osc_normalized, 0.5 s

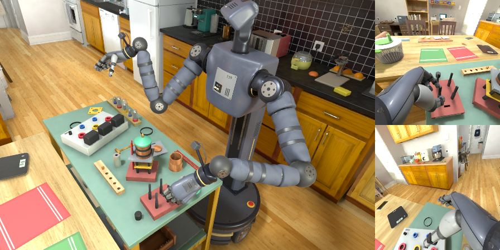R 498 -460 1041, 72 15 -68, 21 -98 0, 96, tips 15 -12 123, 21 106 124, 4 106 125, -13 107 122, -28 104 102. L 559 204 834, 8 -62 -78, -99 -15 2, 13, tips 15 -27 124, 15 -67 125, 7 -43 74, -10 -40 66, -22 -40 60. Base. Camera 912 701 1547, -53 -63 -57, -79 61 6

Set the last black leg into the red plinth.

[0.000, 0.000, 0.000, 0.000, 0.000, 0.000, -1.00, 0.000, 0.000, 0.000, 0.000, 0.000, 0.000, 0.000, 0.000, 0.000, 0.000, 0.000, 0.000, 0.000, 0.000, 0.000, -0.042, -0.188, 0.068, 0.493, -0.153, -0.027, 0.72, 0.000, 0.000, 0.000, 0.000, 0.000, 0.000, 0.000, 0.000, 0.000, 0.000, 0.000, 0.000, 0.000, 0.000, 0.000, 0.000, 0.000, 0.000]
